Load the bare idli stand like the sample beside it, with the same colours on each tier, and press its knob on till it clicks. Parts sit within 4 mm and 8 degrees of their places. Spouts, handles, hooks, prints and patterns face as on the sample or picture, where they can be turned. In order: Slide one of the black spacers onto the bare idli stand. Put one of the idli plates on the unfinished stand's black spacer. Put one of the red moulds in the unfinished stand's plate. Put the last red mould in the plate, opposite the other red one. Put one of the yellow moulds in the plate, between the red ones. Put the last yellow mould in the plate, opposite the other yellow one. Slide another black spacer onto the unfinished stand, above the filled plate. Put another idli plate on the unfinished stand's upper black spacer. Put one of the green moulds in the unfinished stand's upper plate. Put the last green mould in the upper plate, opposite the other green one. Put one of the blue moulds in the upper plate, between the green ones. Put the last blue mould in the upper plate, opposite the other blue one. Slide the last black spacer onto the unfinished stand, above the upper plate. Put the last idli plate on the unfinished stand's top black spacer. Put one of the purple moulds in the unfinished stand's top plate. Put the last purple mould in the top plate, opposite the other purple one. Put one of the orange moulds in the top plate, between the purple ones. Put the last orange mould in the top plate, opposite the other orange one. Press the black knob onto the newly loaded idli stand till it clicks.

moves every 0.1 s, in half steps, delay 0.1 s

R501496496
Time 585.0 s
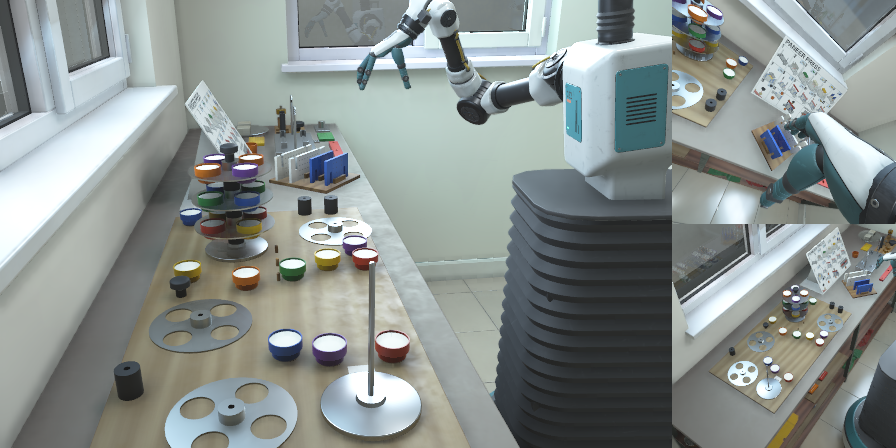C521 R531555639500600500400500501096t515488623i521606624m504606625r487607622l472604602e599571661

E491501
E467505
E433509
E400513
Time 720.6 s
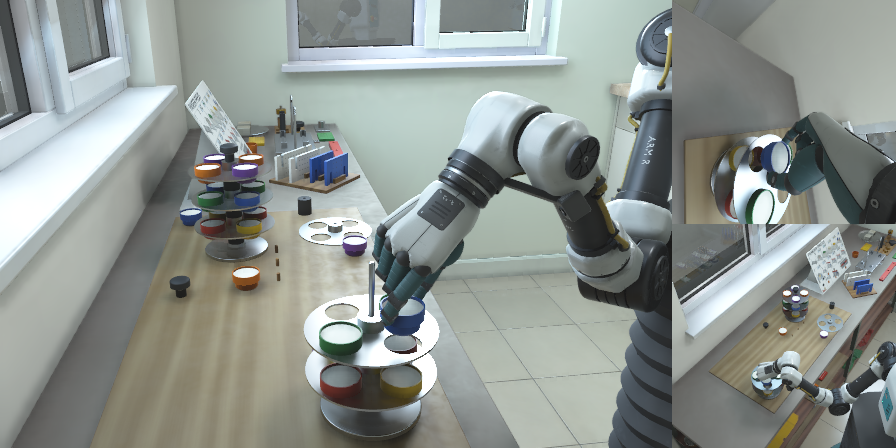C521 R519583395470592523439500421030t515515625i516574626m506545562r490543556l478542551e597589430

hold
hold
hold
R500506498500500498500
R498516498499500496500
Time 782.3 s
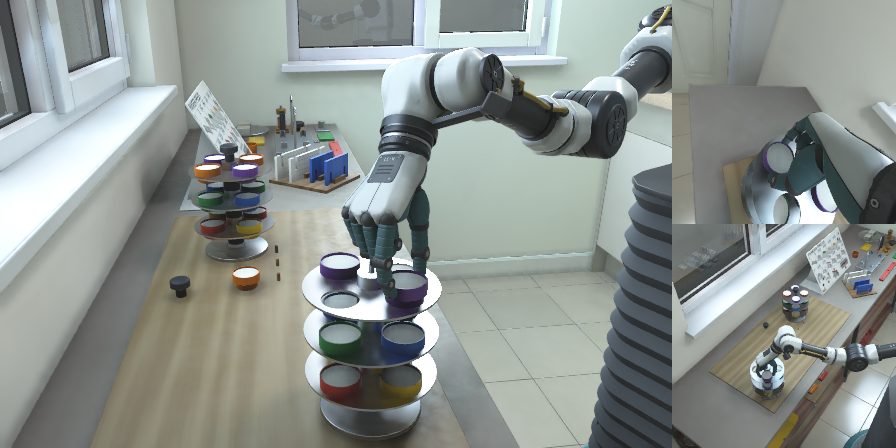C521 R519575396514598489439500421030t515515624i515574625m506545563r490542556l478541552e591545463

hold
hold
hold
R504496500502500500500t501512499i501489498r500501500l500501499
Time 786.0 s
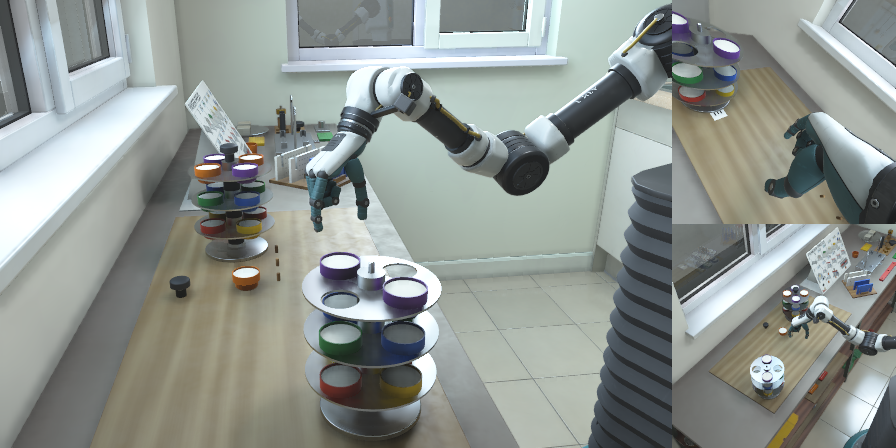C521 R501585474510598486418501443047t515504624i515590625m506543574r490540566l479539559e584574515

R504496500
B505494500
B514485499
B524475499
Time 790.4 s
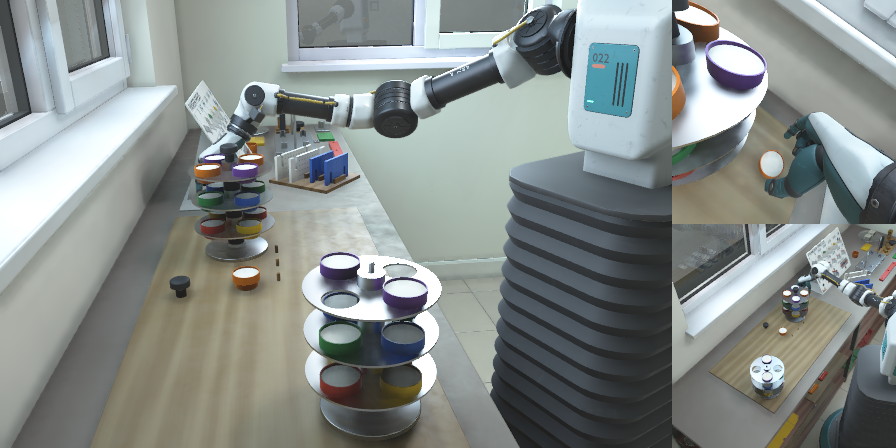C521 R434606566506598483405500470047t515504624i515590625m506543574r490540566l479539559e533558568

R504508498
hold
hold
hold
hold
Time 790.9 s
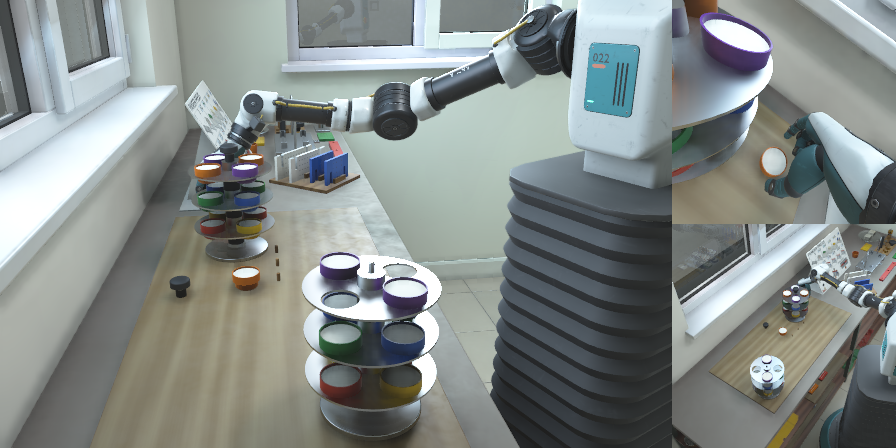C521 R433609566505598483404500470047t515504624i515590625m506543574r490540566l479539559e532559566

hold
R504494498
R504492496
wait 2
R506496500
hold
R504502500t500505500i500495500
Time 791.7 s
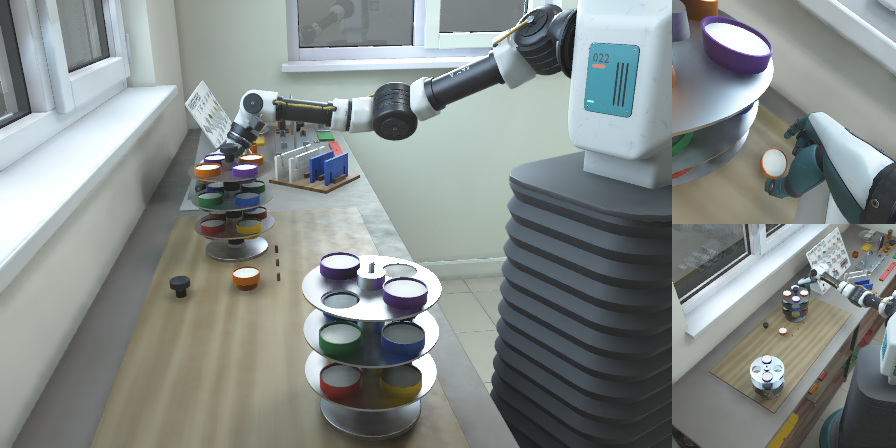C521 R433609565505598483404500470047t515504624i515590625m506543574r490540566l479539559e532559566

R504514502
R504524500t500504500i500496500
R504526500t500504500i500495500
R504522498t500504500i500495500
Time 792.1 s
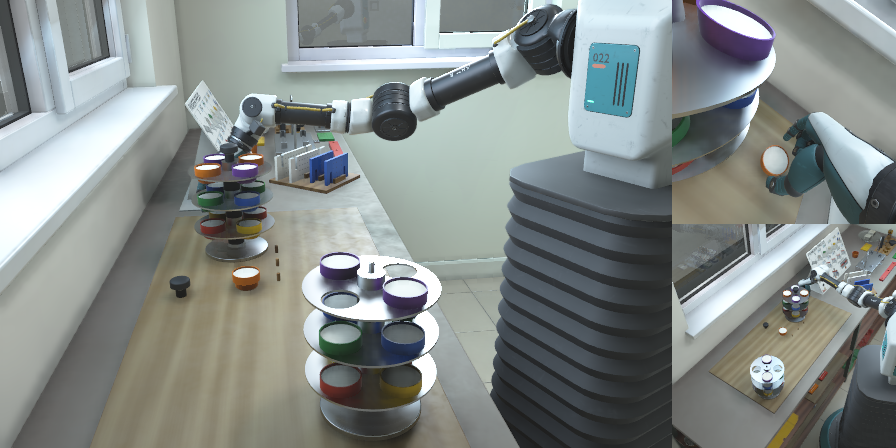C521 R433612566505598483404500470041t515508624i515585625m506543574r490540566l479539559e532559565

R506514498t500504500i500495500
R506508500t500503500i500495500
Rt500503500i500495500
Rt500504500i500495500
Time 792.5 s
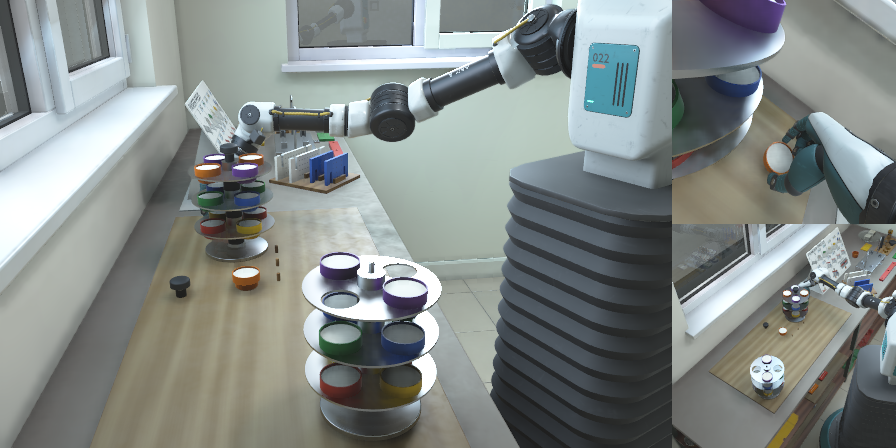C521 R433616566505598483404500470033t515513624i515579625m506543574r490540566l479539559e530559563

Rt500499500i500499500
Rt500505499i500495499r500500499
Rt500511499i501489498m500500497r500500497l500501498
Rt501515498i502486497l501500497
R506492498m500500497r500500497l501500497
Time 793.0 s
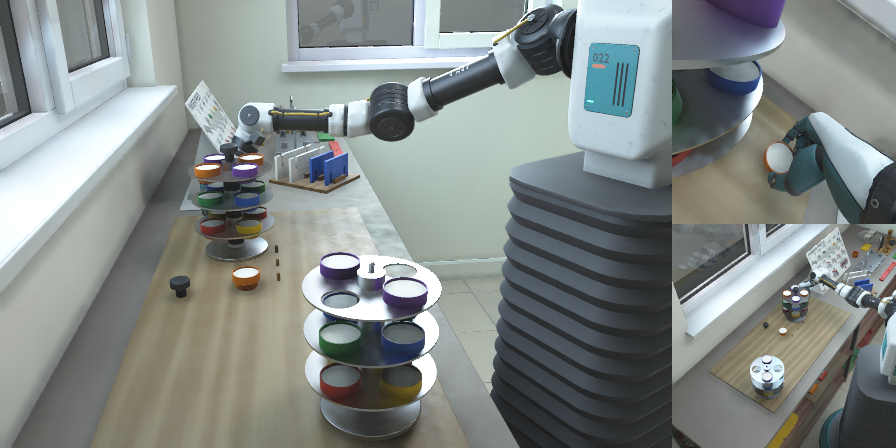C521 R433617566505598483404500470030t515514624i515575625m506543573r490540565l479539559e530558562

R506484498t501516498i502485498m500500497r500500497l501500498
R504474498m500500497l500500498
R502456496502504500500m500500497r500500497l500500498
R498434492502506502500
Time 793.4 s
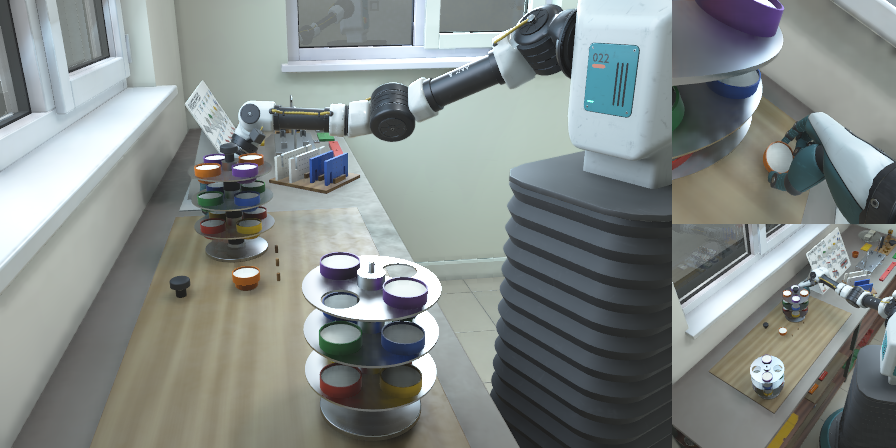C521 R433615566505598483404500470029t515515624i515575625m506543569r491540561l479539555e531559563

R492410486502512502500t501515498i501485497m500500497r499500497l500501498
R480390478502520500500
R472380470504526500500m500500497r500501498l500501498
R466376462506530500500
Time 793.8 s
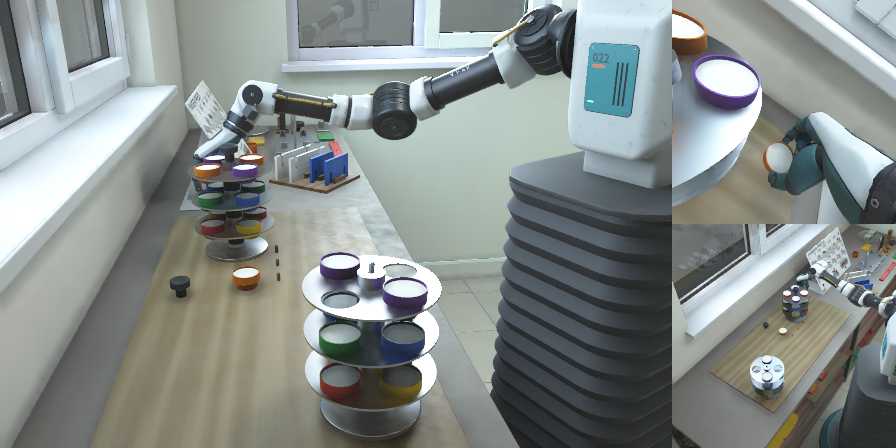C521 R430599564503599484402500479029t515515624i515575625m506543566r490540558l479540553e531558565

R466378454506534502500
R470380448506538500500m500501499r499501499l500501499
R483392440504540500500
R499406428504540500500
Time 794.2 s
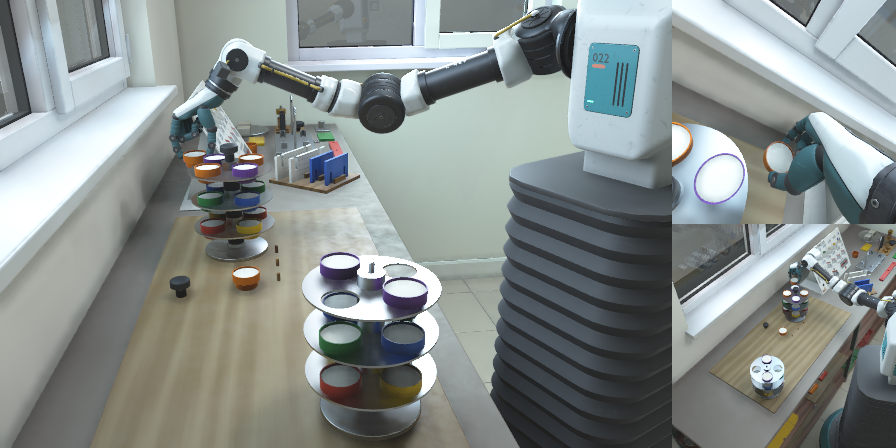C521 R423576555500599488400500502029t515515624i515575625m506544564r490541557l478541551e524551553

R519428414504542500500m500501499r500502499
R537446400502542500500
R553462389500544500500
R563476387498542500500
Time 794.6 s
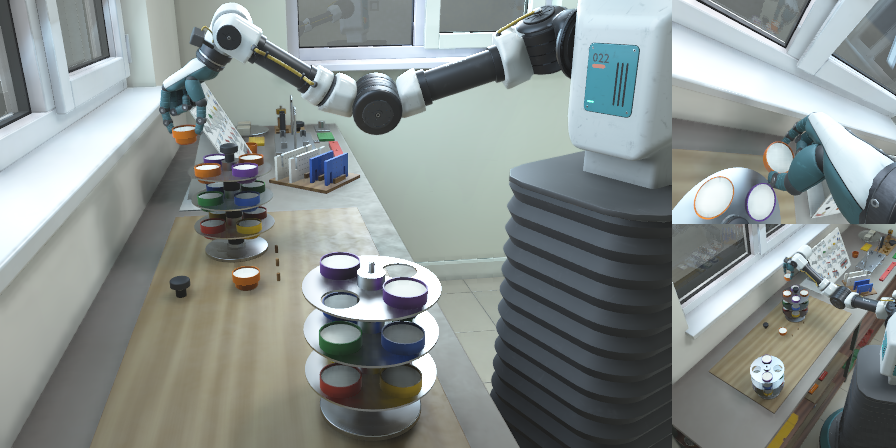C521 R425560539496599490405500531030t515515624i515575625m506545562r490543556l478542551e521551537

R567484385496542502500
R569488387496540502500
R565490393496538502500
R559492403496534502500
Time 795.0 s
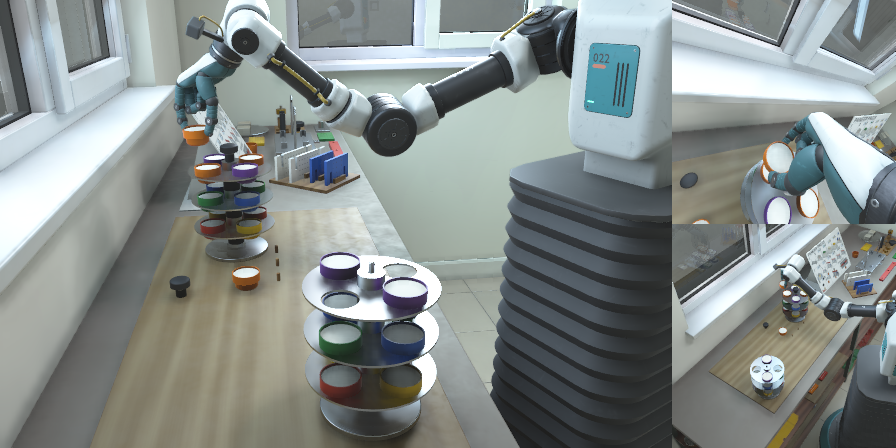C521 R437556516491599489418499558030t515515624i515575625m506545562r490543556l478542551e525557518

R549494422496528502500
R537496442496520502500
R524496464498512500500
hold
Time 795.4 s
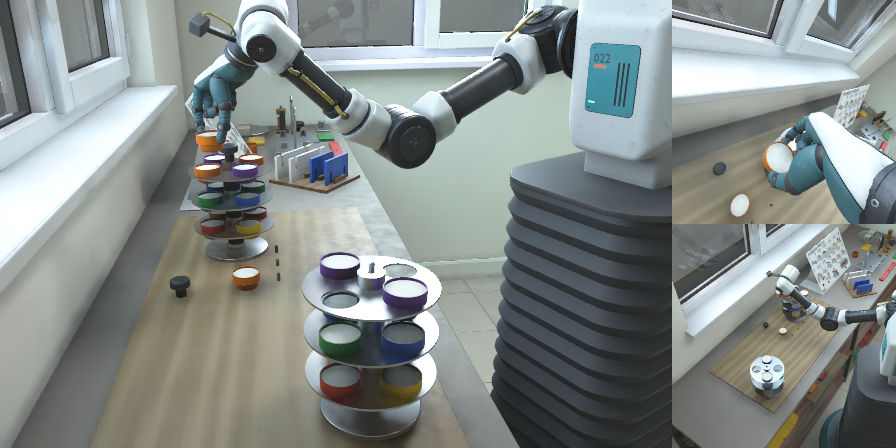C521 R446555500487598488432499573030t515515624i515575625m506545562r490543556l478542551e530559504

R506498496
R504498500500500500500
hold
B500501501
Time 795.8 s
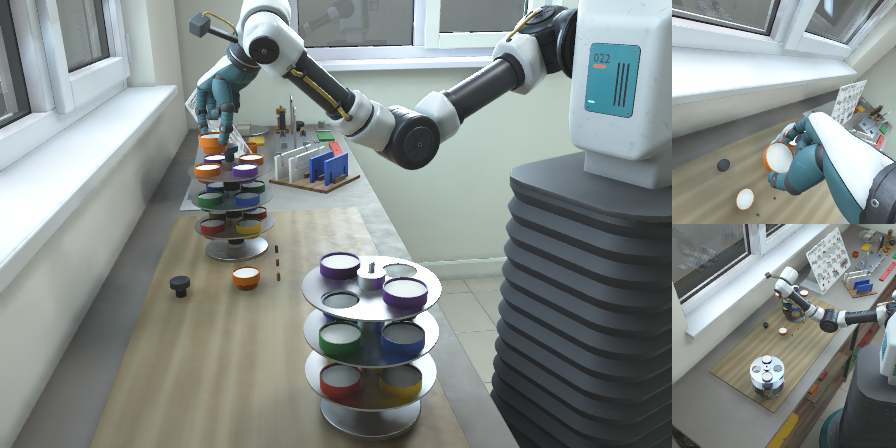C521 R448555498487598489434500575030t515515624i515575625m506545562r490543556l478542551e531558502

B498505509
B495513523
B492523540
B489531553
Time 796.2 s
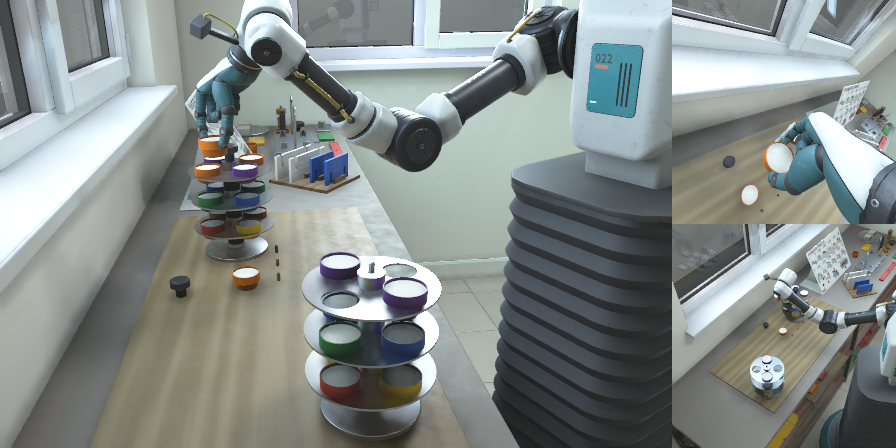C521 R449556492488598488431500573030t515515624i515575625m506545562r490543556l478542551e533558497

R508492492 B486537564
B484539569
B484540570
B485537566
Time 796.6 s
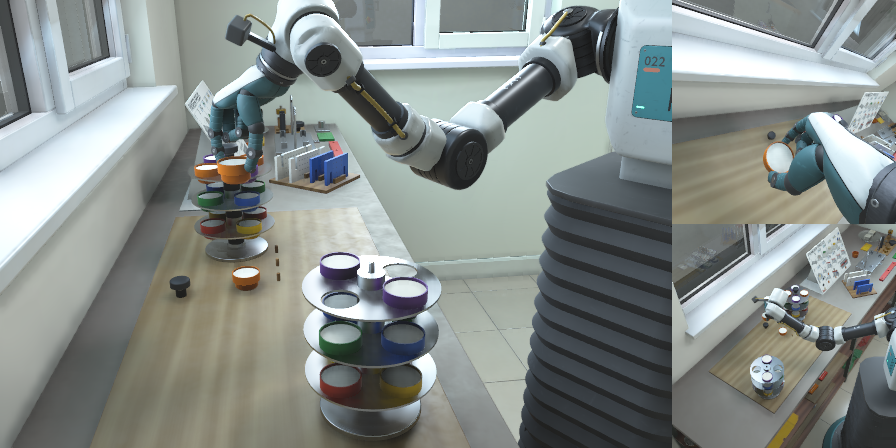C521 R467555449490599486419500559030t515515624i515575625m506545562r490543556l478542551e547558471

B487532558
B490525545
B494517530
B498508513
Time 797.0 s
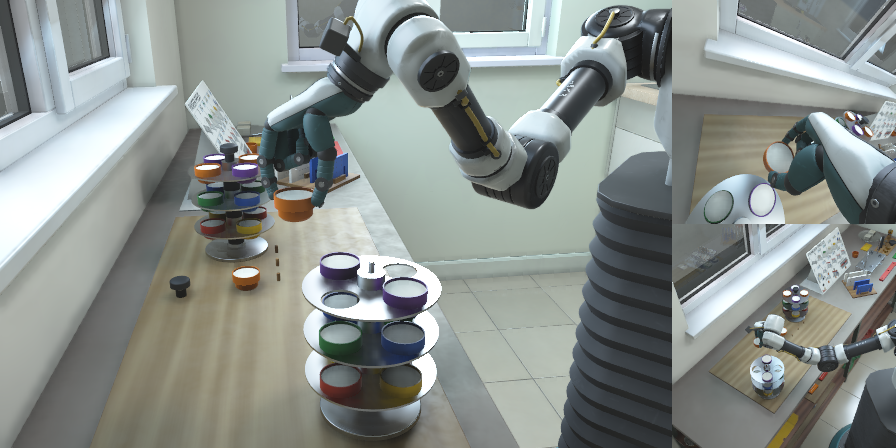C521 R490555414492599485410500544030t515515624i515575625m506545562r490543556l478542551e565558449

hold
hold
hold
hold
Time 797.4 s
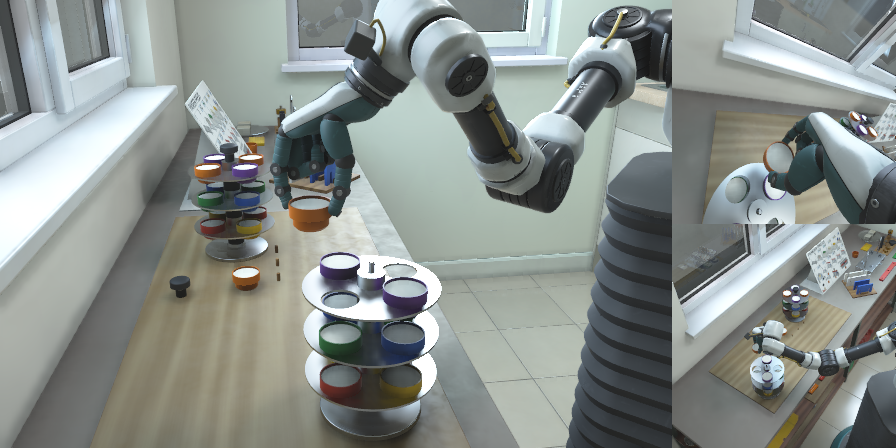C521 R492556410493599484409500542030t515515624i515575625m506545562r490543556l478542551e567558446

hold
hold
hold
hold
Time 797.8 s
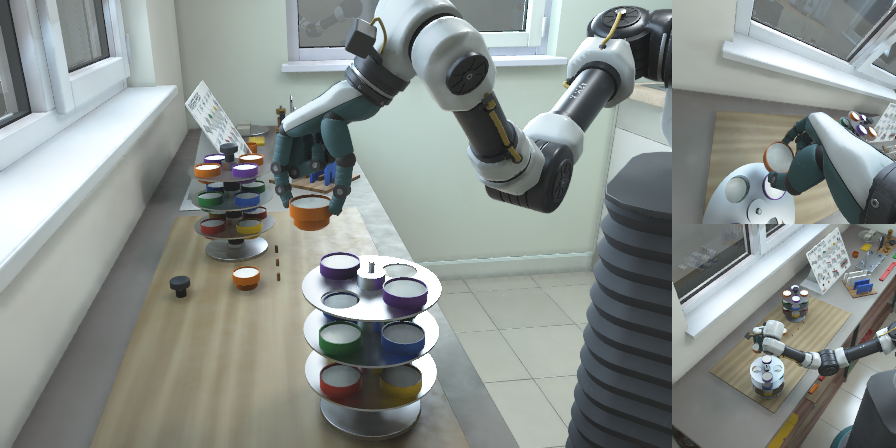C521 R493555409493598484409500542030t515515624i515575625m506545562r490543556l478542551e567558446

hold
hold
R512508486500510500500
R525522467500522500500
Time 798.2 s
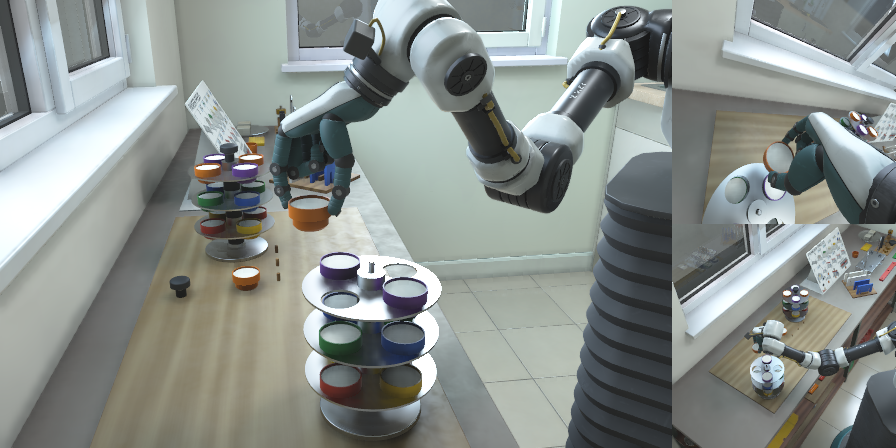C521 R493555410493598484409500542030t515515624i515575625m506545562r490543556l478542551e567558446

R535542447500534500500
R540552441500540500500
R536554455500534500500
R528546475499522502500
